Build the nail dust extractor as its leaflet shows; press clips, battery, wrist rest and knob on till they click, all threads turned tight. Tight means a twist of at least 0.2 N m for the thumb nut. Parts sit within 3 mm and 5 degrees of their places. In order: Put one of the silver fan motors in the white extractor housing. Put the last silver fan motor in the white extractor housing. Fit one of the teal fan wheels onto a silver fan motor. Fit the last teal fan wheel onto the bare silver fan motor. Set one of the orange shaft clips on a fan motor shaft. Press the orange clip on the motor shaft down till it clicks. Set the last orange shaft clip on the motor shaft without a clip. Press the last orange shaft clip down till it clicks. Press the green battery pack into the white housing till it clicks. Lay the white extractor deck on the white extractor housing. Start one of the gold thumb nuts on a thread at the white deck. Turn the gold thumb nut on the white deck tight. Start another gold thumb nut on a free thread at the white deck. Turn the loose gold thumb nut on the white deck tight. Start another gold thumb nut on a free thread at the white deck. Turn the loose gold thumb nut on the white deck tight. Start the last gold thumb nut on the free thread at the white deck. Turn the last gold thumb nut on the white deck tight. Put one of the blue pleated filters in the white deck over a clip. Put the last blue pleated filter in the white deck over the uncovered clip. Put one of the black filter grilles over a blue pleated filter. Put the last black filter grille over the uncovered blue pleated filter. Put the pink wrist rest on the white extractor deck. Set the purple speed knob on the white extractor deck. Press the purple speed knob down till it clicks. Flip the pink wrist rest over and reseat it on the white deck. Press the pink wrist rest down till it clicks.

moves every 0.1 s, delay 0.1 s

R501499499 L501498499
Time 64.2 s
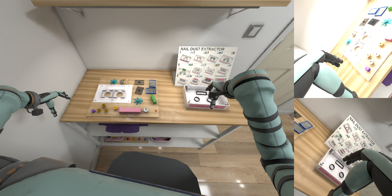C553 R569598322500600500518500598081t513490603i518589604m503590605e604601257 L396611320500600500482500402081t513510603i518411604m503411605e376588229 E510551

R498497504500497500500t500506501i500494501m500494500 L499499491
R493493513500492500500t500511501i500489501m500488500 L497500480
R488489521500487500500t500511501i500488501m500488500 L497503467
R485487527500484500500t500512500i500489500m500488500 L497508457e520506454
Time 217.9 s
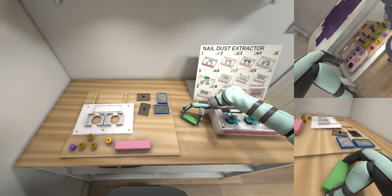C549 R554623321465582455421500562067t513500605i518579605m504579605e619575263 L416710222500600500500500400081t513510603i518411604m503411605e412600168 E500538

R500495500
R500493500501500500500
R500492499503500498500
R499491498506500495500
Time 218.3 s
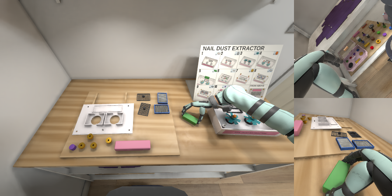C549 R555621321465583456421500562066t513500605i518579605m504579605e619574263 L416710222500600500500500400081t513510603i518411604m503411605e412600168 E500538

R498491497509500493500
R498492497512500491500
R498493497514500490500
R498494497514500489500
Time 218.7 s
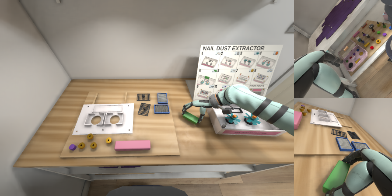C549 R554619321476592469421500562066t513500605i518579605m504579605e622570261 L416710222500600500500500400081t513510603i518411604m503411605e412600168 E500538

R498495497514500489500
R498495497514500489500
R498496497515500489500
R498498496515499489500
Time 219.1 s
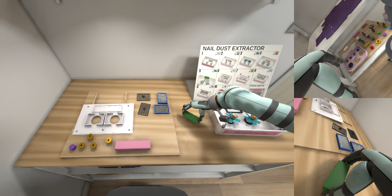C549 R554617321492599490421500562066t513500605i518579605m504579605e624565258 L416710222500600500500500400081t513510603i518411604m503411605e412600168 E500538

R498499496514499489500
R498499497514500489500
R498499497515500488500
R498499497515500488500
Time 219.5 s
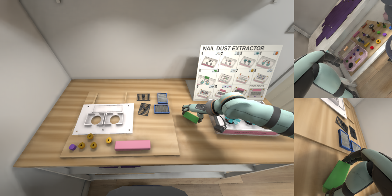C549 R554618320509599512421500561066t513500605i518579605m504579605e626564257 L416710222500600500500500400081t513510603i518411604m503411605e412600168 E500538

R498499497515500489500
R498500497515500489500
R498501497515500488500
R498501497515500488500
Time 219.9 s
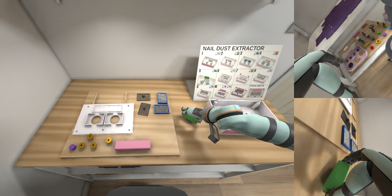C549 R554618320526591534421500561066t513500605i518579605m504579605e625569256 L416710222500600500500500400081t513510603i518411604m503411605e412600168 E500538

R498500497514500489500
R498501497514500489500
R499502498515500489500
R499503498514500489500
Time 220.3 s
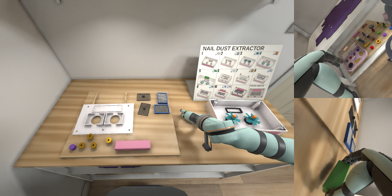C549 R554619320540575552421500561066t513500605i518579605m504579605e622578255 L416710222500600500500500400081t513510603i518411604m503411605e412600168 E500538

R499503497512500491500
R499503498509500493500
R499503498507500494500e496508499
R499502499
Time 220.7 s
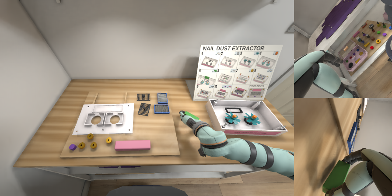C549 R554620320549560563421500561066t513500605i518579605m504579605e619586252 L416710222500600500500500400081t513510603i518411604m503411605e412600168 E500538

R500502500502500499500
R500502499
R500501499
R500500499
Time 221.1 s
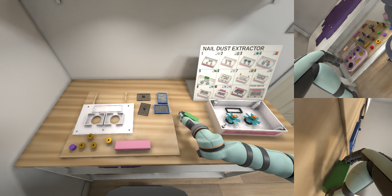C549 R554622320550557565421499561066t513500605i518579605m504579605e619587252 L416710222500600500500500400081t513510603i518411604m503411605e412600168 E500538

hold
hold
Rt502519500i499487500m500493499
R500499499t500506501i500495501m500498500
Rt500499500i500501500m500501500
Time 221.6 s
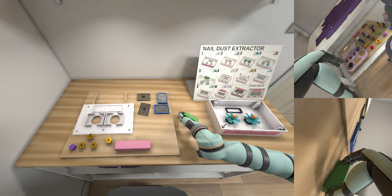C549 R554622320550557565421499561067t513499605i518579605m504579605e619587252 L416710222500600500500500400081t513510603i518411604m503411605e412600168 E500538

Rm500502500
Rt500499500i500502500m500502500
Rt500498500i500502500m500502500
Rt500495500i500506500m500506500
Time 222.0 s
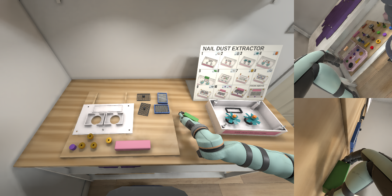C549 R554622320550557565421500561072t513497604i518581605m504581605e619588252 L416710222500600500500500400081t513510603i518411604m503411605e412600168 E500538

Rt500494499i500506499m500506500
hold
Ri499501500
hold
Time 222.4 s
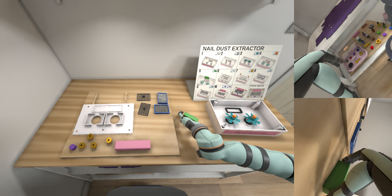C549 R554622320550557565421500561081t513491604i518585606m504587605e619588252 L416710222500600500500500400081t513510603i518411604m503411605e412600168 E500538

hold
hold
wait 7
R500498499499500500500
R500497500494500504500
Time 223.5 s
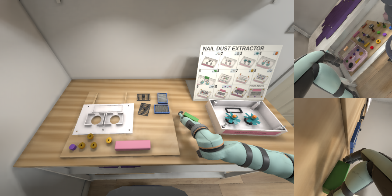C549 R554622320550558565421500561081t513491604i518588605m504587605e619587252 L416710222500600500500500400081t513510603i518411604m503411605e412600168 E500538

R501496501490500508500
R502495501488500509500
R502495501487500510500
R501495502487500510500
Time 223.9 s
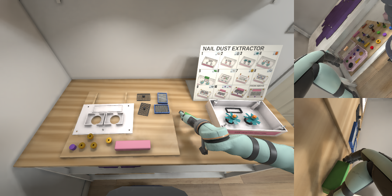C549 R554622320543572555421500561081t513491604i518588605m504587605e621583253 L416710222500600500500500400081t513510603i518411604m503411605e412600168 E500538

R501495501488500510500
R502495502488500510500
R502495501487499510500
R502495501487499510500
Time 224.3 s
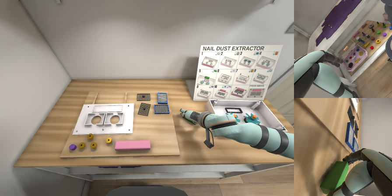C549 R554621321530587540421500561081t513491604i518588605m504587605e624574255 L416710222500600500500500400081t513510603i518411604m503411605e412600168 E500538

R501495502488500509500
R501496501493501505500
R500498500498500502500
hold
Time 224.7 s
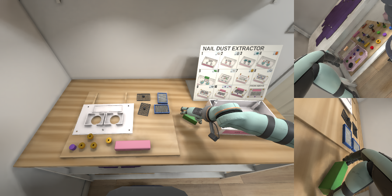C549 R554620321521594527421500561081t513491604i518588605m504587605e625568256 L416710222500600500500500400081t513510603i518411604m503411605e412600168 E500538

hold
R500498498t500506501i500496501m500497500
R499498498t500509501i500494501m500495500
R499499498i500494500
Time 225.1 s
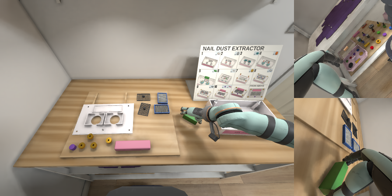C549 R554620321520594527421500561080t513494604i518585605m504586605e625567256 L416710222500600500500500400081t513510603i518411604m503411605e412600168 E500538

Rt500505500i500496500m500495500
R499498499t500499500i500502500m500495500
Rm500495500
Rt500506500i500497500m500499500
Rt500518501i500489501m500498500
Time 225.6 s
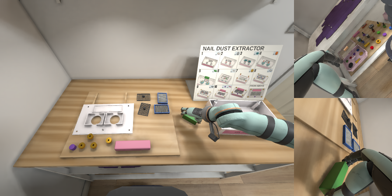C549 R554620321520594527421500561072t513497604i518584606m504580605e625568256 L416710222500600500500500400081t513510603i518411604m503411605e412600168 E500538

Rt501527499i500483501m500495500
Rt501528499i500483501m500491500
R500497499t501527498m500490500
R500489499
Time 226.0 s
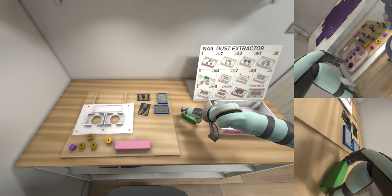C549 R554620321520594527421500561067t513501605i518580606m504581605e625568256 L416710222500600500500500400081t513510603i518411604m503411605e412600168 E500538

R501479499
R505468500500496500500
R511462501500492500500
R525468504500490500500
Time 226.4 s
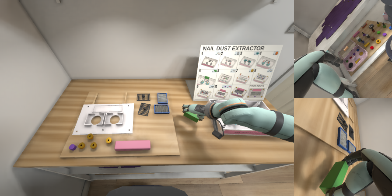C549 R555612321520594528419500559066t513501605i518580606m504581605e626561256 L416710222500600500500500400081t513510603i518411604m503411605e412600168 E500538

R539477507500488500500
R548486509500488500500
R551493510500488500500
R550497510500488499500
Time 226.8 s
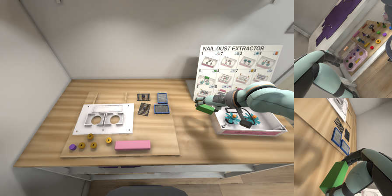C549 R570602324515594530410500544066t513501605i518580606m504581605e630546247 L416710222500600500500500400081t513510603i518411604m503411605e412600168 E500538

R549499509501488499500
R549500508501487500500
R549500508500487500500
R548503509500488500500
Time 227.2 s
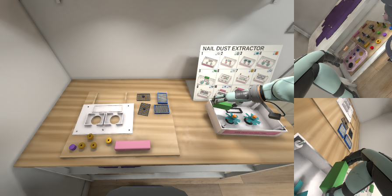C549 R592602328509594533404499527066t513501605i518580606m504581605e631544242 L416710222500600500500500400081t513510603i518411604m503411605e412600168 E500538

R546507509500488499500
R538513507500489499500
R528517505500491499500
R516518502500495499500
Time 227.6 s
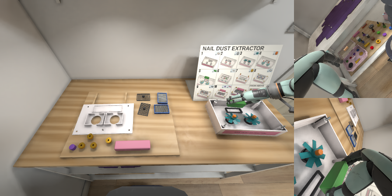C549 R612606332502594534400499509066t513501605i518580606m504581605e630553247 L416710222500600500500500400081t513510603i518411604m503411605e412600168 E500538

R506516500500498499500
R501509499500499499500
hold
hold
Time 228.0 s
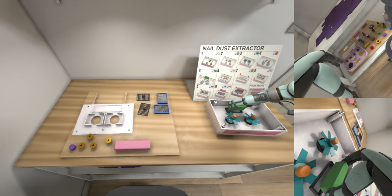C549 R617613333500594534400499504066t513501605i518580606m504581605e629558250 L416710222500600500500500400081t513510603i518411604m503411605e412600168 E500538

hold
hold
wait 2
R499497500t502526498i499482500
hold
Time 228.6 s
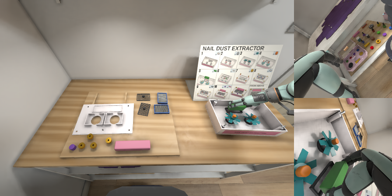C549 R617613333501594534400499504066t513501605i518580606m504581605e629558250 L416710222500600500500500400081t513510603i518411604m503411605e412600168 E500538

hold
hold
R499501499
R500504498
